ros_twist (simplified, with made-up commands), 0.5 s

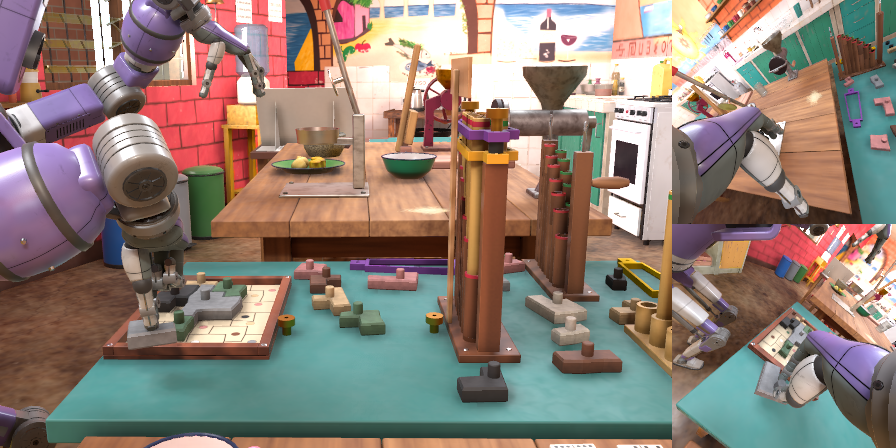R 286 -475 853, 0 0 -100, 38 93 0, 3, tips 15 33 124, 16 57 126, 6 45 63, -10 42 56. L 579 49 1094, 0 0 -100, -100 0 0, 96, tips 15 12 123, 21 -106 124, 4 -106 125, -13 -107 122. Base. Camera 137 -1226 1128, 45 86 -22, 88 -47 -1

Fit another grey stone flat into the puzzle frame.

right_twist: {linear: {x: 0.139, y: 0.058, z: 0.000}, angular: {x: 0.00, y: 0.00, z: 1.25}}
right_gripper: {position: 0.000}
right_thumb: {thumb_x: 0.000, thumb_y: 0.000, thumb_z: 0.000}
right_index: {index_x: 0.000, index_y: 0.000, index_z: 0.000}
right_middle: {middle_x: 0.000, middle_y: 0.000, middle_z: 0.000}
right_ring: {ring_x: 0.000, ring_y: 0.000, ring_z: 0.000}
left_twist: {linear: {x: 0.000, y: 0.000, z: 0.000}, angular: {x: 0.00, y: 0.00, z: 0.00}}
left_gripper: {position: 0.096}
left_thumb: {thumb_x: 0.000, thumb_y: 0.000, thumb_z: 0.000}
left_index: {index_x: 0.000, index_y: 0.000, index_z: 0.000}
left_middle: {middle_x: 0.000, middle_y: 0.000, middle_z: 0.000}
left_ring: {ring_x: 0.000, ring_y: 0.000, ring_z: 0.000}
cmd_vel: {linear: {x: 0.000, y: 0.000}, angular: {z: 0.000}}
